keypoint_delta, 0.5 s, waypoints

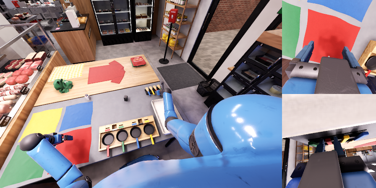R 187 791 688, -18 74 64, -96 0 -27, 30. L -537 702 165, -10 97 24, 93 0 37, 94. Base. Camera 820, 0 77 64, 100 0 0

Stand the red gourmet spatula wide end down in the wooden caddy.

R500504502470499492528499508 L500500500 B500500500
